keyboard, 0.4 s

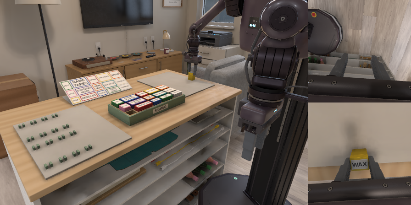R 258 408 1399, 0 100 0, -69 0 72, 37. L 229 299 401, 0 100 0, -72 0 -69, 51. Base. Camera 467, 0 41 91, 100 0 0

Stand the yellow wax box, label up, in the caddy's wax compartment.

R> r5 x4
